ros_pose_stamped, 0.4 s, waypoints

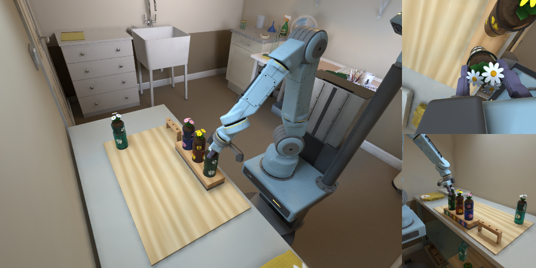R 414 -80 176, 22 -28 -93, -78 -62 0, 46. Base. Camera 790 405 762, -44 -65 -62, -85 52 6
pose: {position: {x: 0.4137, y: -0.0797, z: 0.1761}, orientation: {x: 0.885, y: -0.428, z: 0.165, w: 0.081}}
gripper: {position: 0.0458}
base: {forward: 0.0000, left: 0.0000, turn_left: 0.000}

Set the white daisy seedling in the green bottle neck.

pose: {position: {x: 0.4141, y: -0.0792, z: 0.1765}, orientation: {x: 0.885, y: -0.428, z: 0.165, w: 0.081}}
gripper: {position: 0.0578}
base: {forward: 0.0000, left: 0.0001, turn_left: 0.000}
